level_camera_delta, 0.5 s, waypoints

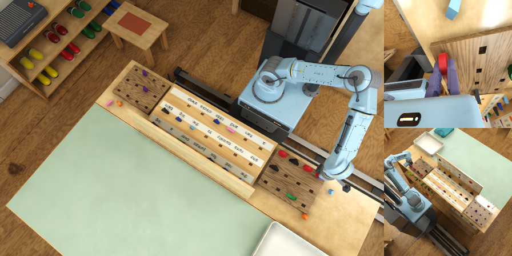R 487 1309 280, 0 100 0, -56 0 -83, 12. Base. Camera 1342, -6 93 37, 100 6 0

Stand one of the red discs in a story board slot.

R498479501500500500488 B500500500
